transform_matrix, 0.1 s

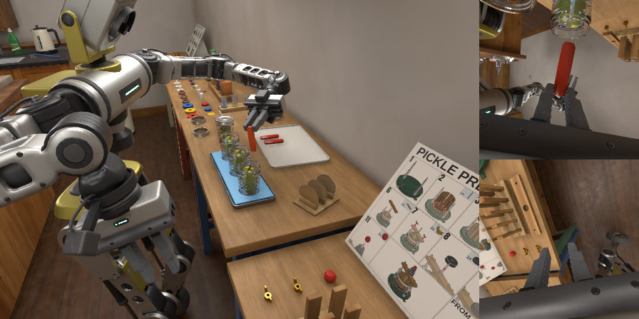R 316 -420 1062, 29 0 -96, -91 -31 -28, 28. L 402 76 1065, -35 -88 -31, 90 -41 13, 18. Base. Camera 478 -705 1413, -12 86 -50, 99 12 -3
right matrix: 0.299 -0.909 0.290 0.316 -0.950 -0.313 -0.001 -0.420 0.092 -0.275 -0.957 1.062; gripper: 0.028
left matrix: 0.245 0.903 -0.353 0.402 0.235 -0.409 -0.882 0.076 -0.941 0.133 -0.312 1.065; gripper: 0.018
base: 0.000 0.000 0.000

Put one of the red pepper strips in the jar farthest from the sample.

right matrix: 0.299 -0.909 0.290 0.316 -0.950 -0.313 -0.001 -0.421 0.091 -0.275 -0.957 1.062
left matrix: 0.106 0.934 -0.342 0.388 0.252 -0.358 -0.899 0.048 -0.962 0.009 -0.273 1.057; gripper: 0.016
